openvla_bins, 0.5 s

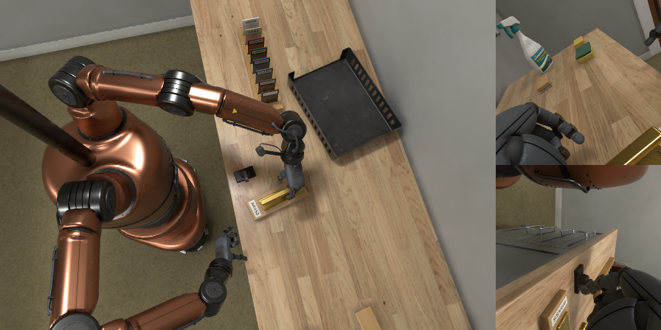R -30 231 1014, 60 -3 80, -41 -87 28, 61, tips 13 -11 103, 12 89 103, 5 37 62, -8 34 55. L 110 73 1032, -22 43 87, -44 -84 31, 27, tips 12 -12 105, 13 -66 105, 5 -37 62, -8 -34 56. Camera 1120, -1 -29 -96

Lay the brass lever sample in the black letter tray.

128 128 128 128 128 128 194 128 128 128 128 128 128 128 128 128 128 128 128 128 130 128 127 128 130 85 128 128 128 128 128 128 128 128 128 128 128 128
